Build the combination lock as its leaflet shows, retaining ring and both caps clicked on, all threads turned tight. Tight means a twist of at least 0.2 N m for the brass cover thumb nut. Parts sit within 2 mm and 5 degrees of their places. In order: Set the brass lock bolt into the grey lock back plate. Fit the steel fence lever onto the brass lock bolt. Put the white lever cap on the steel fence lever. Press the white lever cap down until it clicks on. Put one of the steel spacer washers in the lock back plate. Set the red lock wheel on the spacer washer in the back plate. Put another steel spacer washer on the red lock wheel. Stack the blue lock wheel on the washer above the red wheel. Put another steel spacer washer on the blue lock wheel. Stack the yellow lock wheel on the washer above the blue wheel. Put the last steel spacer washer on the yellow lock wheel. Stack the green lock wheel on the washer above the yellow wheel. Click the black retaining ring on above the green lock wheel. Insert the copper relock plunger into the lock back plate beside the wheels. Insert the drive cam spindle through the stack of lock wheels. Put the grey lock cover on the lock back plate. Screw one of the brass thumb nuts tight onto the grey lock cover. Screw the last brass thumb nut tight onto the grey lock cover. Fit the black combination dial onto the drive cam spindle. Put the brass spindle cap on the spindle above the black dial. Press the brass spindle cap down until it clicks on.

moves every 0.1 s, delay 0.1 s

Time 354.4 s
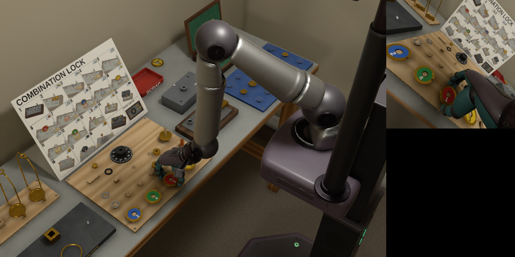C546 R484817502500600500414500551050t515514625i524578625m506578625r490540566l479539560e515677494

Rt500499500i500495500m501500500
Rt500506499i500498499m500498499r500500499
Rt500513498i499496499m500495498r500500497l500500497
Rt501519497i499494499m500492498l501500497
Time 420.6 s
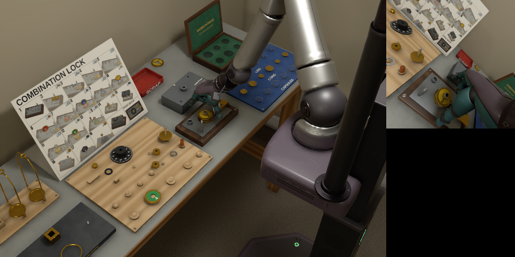C546 R512804569501600502415500552071t515488623i515605624m506543578r490541566l479539559e566669555

R500499498500498500500t500513501i500489501m500501497
R499498497500495500500t500516500i500489502
R496498494500488500500t500515497i500486497
R493497490499479500500t500511490i500487490
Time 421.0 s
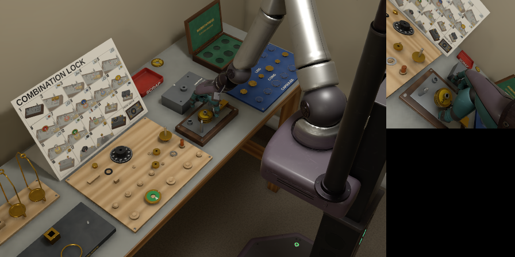C546 R511804569501600502413500549052t515502624i515595625m506544574r490541566l479539559e567669555

R489495485498469501500t501512484i501486483
R487494481498461501500t500510487i501490487
R485493479498455501500t500507494i501493495
R484492478499451501500t500502498i500500501r500500499
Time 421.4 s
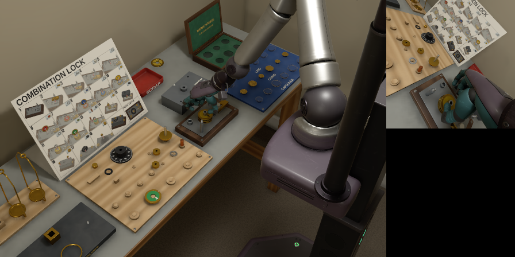C546 R507803563501600500401501516028t516517608i516577609m506544574r490541566l479539559e577673560

R483491479499450502500t501504499i501496499r500499500e556566535
R483490479499450502500t500504498i501495497r500500499e539569530
R483491478499450503500t500507498i501492496m500500497r500500497l500500498e518568525
R482492477498450503500t500499499i500498499m500499500r501500500l500499500e497560520
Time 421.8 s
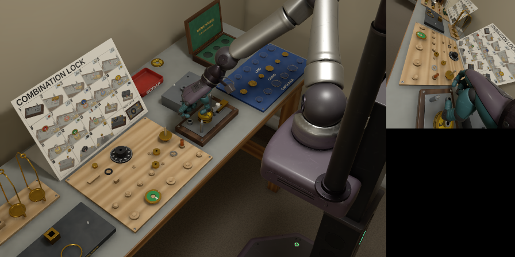C546 R502800556500600500409500459021t516521606i517571607m506544574r490540566l479539559e594692572

R482495476498450502500t500502500i500497500m500500499r500500499l500500499e480552516
R482498476498449502500t500499501i499503502m500500502r500500502l500500501e463542511
R483502476499449502500e453536507
R483504476499449502500e446532503
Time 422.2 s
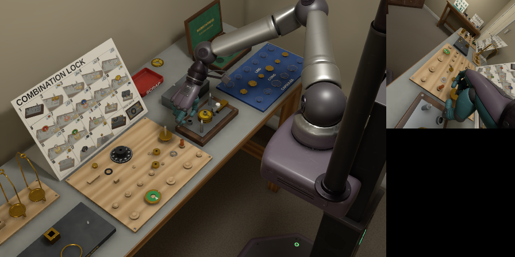C546 R496799548498600498446497416019t516523606i517570608m506543574r490540565l478539559e590710578

R483506475499450502500i500501500
R483507475499450503500
R482508475500450503500
R482507475500450503500
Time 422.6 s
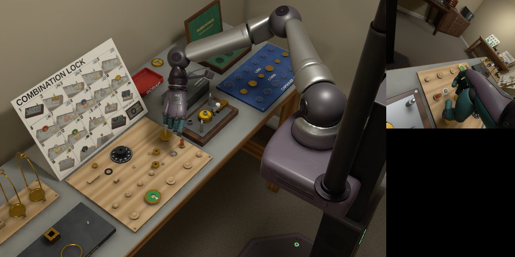C546 R490801540497600495502495400020t516522607i517572608m506543575r490540566l478539559e572720578

R483509477501452503500
R485511479500456503500e445512479
R488514482500464503500e456514481
R491515487500473502500
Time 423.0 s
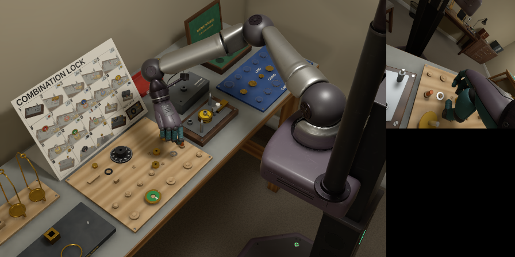C546 R484804533496600494554497416020t516522607i517572608m506543575r490540566l478539559e551724572

R495515492501483501500
R498512496
R500509498
R501505499500499500500
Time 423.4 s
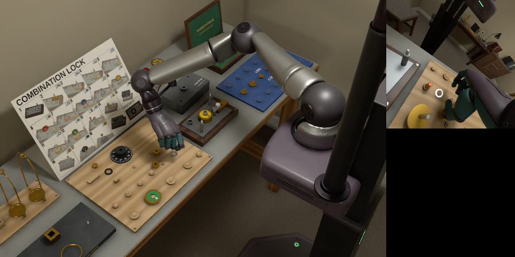C546 R482809530496600493569498428020t516522607i517572608m506543575r490540566l478539559e543727567

hold
hold
hold
R502502500
R503505500500500501500
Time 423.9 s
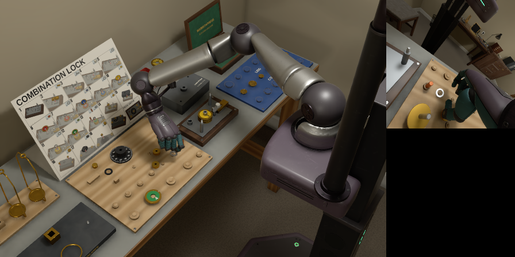C546 R482810530497600493570498428020t516522607i517572608m506543575r490540566l478539559e542728567

R505510501
R507515501
R507518501
R506518500
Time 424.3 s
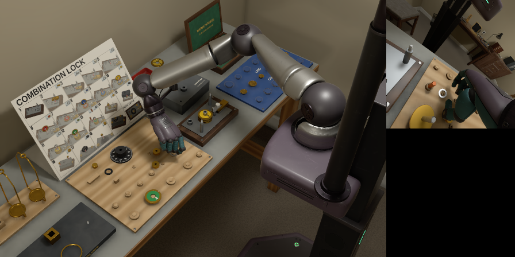C546 R483814530496600493570498428020t516522607i517572608m506543575r490540566l478539559e543729567

R504516500
R503513500
R502509500
R501506499
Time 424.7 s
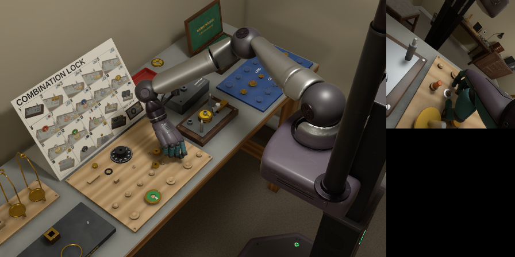C546 R484820530496600493570498428020t516522607i517572608m506543575r490540566l478539559e543732567

hold
hold
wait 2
Rt501505500i501495500
hold
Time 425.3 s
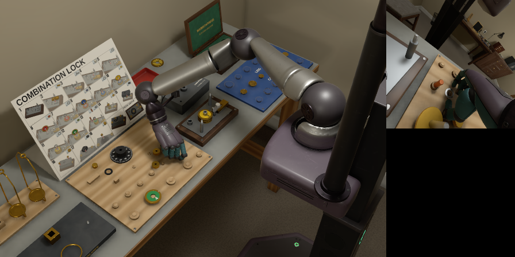C546 R484821530496600493570498428020t516522607i517572608m506543575r490540566l478539559e542733567

Ri501495500
Ri500495500
Rt500501500i500495500
Rt500502500i500495500
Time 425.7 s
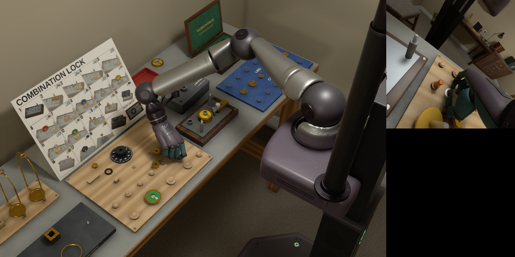C546 R484821530496600493570498428012t517527607i518565608m506543575r490540566l478539559e542733567

Rt500499500i500499500
Rt500501498i501497498m500500499r500500499
Rt500503498i501496497m500500497r500500497l501500497
hold
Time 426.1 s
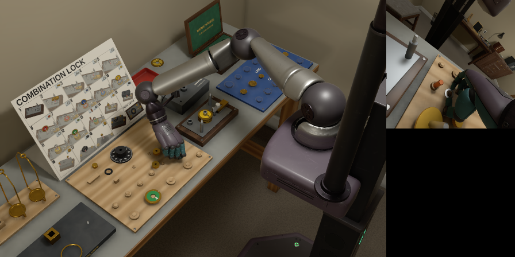C546 R484821530496600493570498428011t517527606i518563608m506543574r490540566l478539559e543733567

Rt500504499i500495499m500500497r500500497
Rm500500497r500500497l501501498
R501500500m500500497r500500497l501501498
hold
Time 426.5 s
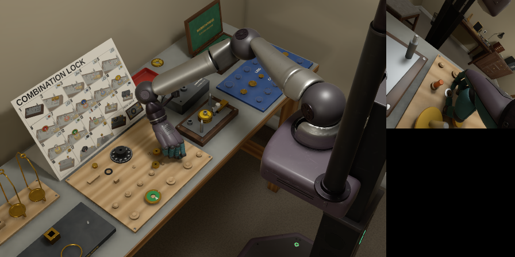C546 R484821530496600493570498428010t518528607i518563608m506543570r490540562l479540556e543733567

Ri501495498m500500497r500501497l500500498
hold
R501500500
R501497500m500501498r499501499l500501499
R501493500e504501502
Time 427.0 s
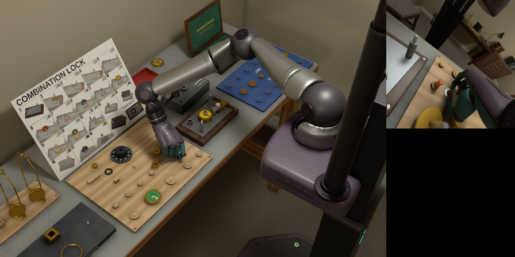C546 R484821530496600493570498428010t518528607i518564608m506543566r490541559l479540553e542733567

R501486500500501500500e506495503
R502479501500502500500e506491504
R504474504500507500500
R507472508499514499500
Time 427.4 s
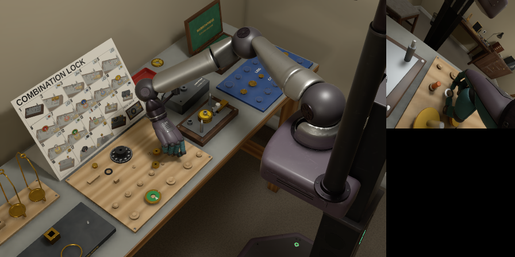C546 R484817530496600493569498428011t518528607i518564608m506544565r490542558l478541552e544731568

R511474514498525498500
R515477519497533497500
R518481523497541497500e555493520
R519483526497546496500
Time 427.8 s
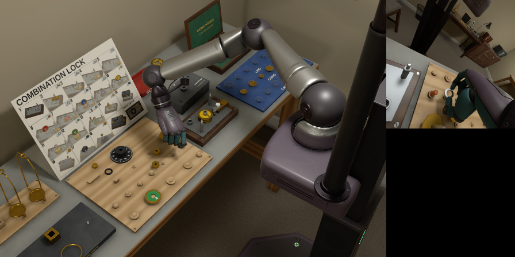C546 R487809534496600493550496413011t518528607i518564608m506544565r490542558l478541552e553726572

R520485527496548496500
R520486528496549496500
R521487527496549496500
R521489527496550495500e565486502
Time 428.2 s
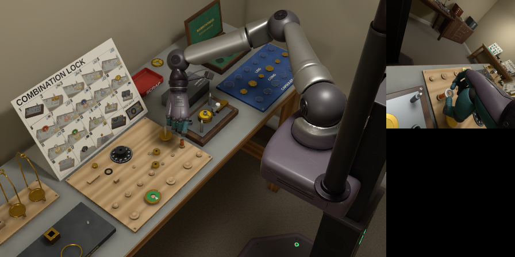C546 R493803543496600491498491400011t518528607i518564608m506544565r490542558l478541552e574723578

R521492527496550495500t500502498r500501499
R521495527497549495500i501496498r500501500
R520499527497549495500t500501498m500500501r500500501l500500501
R520501527497549494500m500500502
